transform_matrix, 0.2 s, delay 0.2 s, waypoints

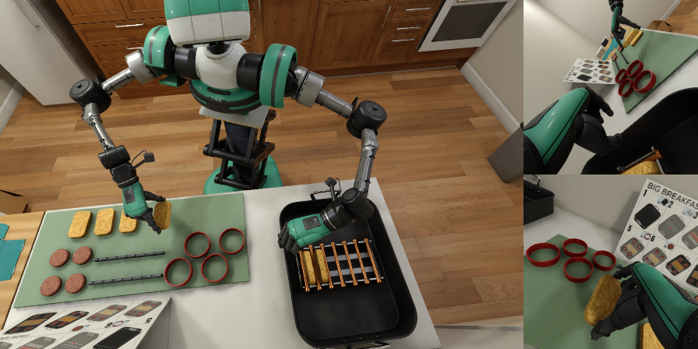R 541 -49 98, -8 32 -95, 92 39 5, 67, tips 15 -9 124, 15 102 125, 6 45 64, -10 42 57, -22 42 51. L 521 374 138, 36 -14 -92, -37 89 -28, 21, tips 15 -22 124, 15 -72 126, 7 -43 74, -10 -40 66, -22 -39 59. Base. Camera 721 369 846, -48 -17 -86, -30 95 -2
right matrix: -0.383 0.921 -0.077 0.541 0.866 0.387 0.317 -0.049 0.321 0.055 -0.945 0.098; gripper: 0.067; thumb: 0.015 -0.009 0.124; index: 0.015 0.102 0.125; middle: 0.006 0.045 0.064; ring: -0.010 0.042 0.057; little: -0.022 0.042 0.051
left matrix: -0.856 -0.368 0.363 0.521 -0.440 0.887 -0.139 0.374 -0.270 -0.279 -0.922 0.138; gripper: 0.021; thumb: 0.015 -0.022 0.124; index: 0.015 -0.072 0.126; middle: 0.007 -0.043 0.074; ring: -0.010 -0.040 0.066; little: -0.022 -0.039 0.059
base: 0.000 0.000 0.000

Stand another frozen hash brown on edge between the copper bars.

right matrix: -0.392 0.907 -0.156 0.545 0.703 0.404 0.585 0.005 0.593 0.120 -0.796 0.128; gripper: 0.052; thumb: 0.015 -0.001 0.126; index: 0.015 0.093 0.127; middle: 0.006 0.045 0.063; ring: -0.010 0.041 0.058; little: -0.021 0.041 0.052
left matrix: -0.843 -0.326 0.428 0.512 -0.448 0.866 -0.221 0.267 -0.299 -0.378 -0.876 0.178; thumb: 0.015 -0.021 0.124; ring: -0.010 -0.040 0.065; little: -0.021 -0.039 0.058
base: 0.000 0.000 -0.001
